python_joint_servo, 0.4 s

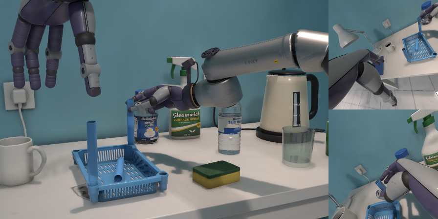R joints -9 81 24 45 7 8, 871 -13 148, 49 80 -34, 86 -50 5, 31, tips 17 28 137, 25 76 138, 6 75 138, -11 31 88. L joints -3 15 110 -56 27 48, 553 309 261, 0 0 -100, -99 -12 0, 106, tips 17 12 136, 28 -115 137, 5 -116 138, -18 -116 134. Camera 105 503 310, 76 -62 -18, -63 -77 -1
right.servo_j([-0.161, 1.421, 0.419, 0.794, 0.123, 0.146])
right.gripper.move(0.031)
right.move_thumb(0.017, 0.028, 0.137)
right.move_index(0.025, 0.076, 0.138)
right.move_middle(0.006, 0.075, 0.138)
right.move_ring(-0.011, 0.031, 0.088)
left.servo_j([-0.058, 0.265, 1.926, -0.975, 0.471, 0.845])
left.gripper.move(0.106)
left.move_thumb(0.017, 0.012, 0.136)
left.move_index(0.028, -0.115, 0.137)
left.move_middle(0.005, -0.116, 0.138)
left.move_ring(-0.018, -0.116, 0.134)

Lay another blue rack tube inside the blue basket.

right.servo_j([-0.161, 1.420, 0.420, 0.794, 0.123, 0.146])
right.gripper.move(0.015)
right.move_thumb(0.017, 0.036, 0.137)
right.move_index(0.024, 0.068, 0.138)
right.move_middle(0.005, 0.068, 0.138)
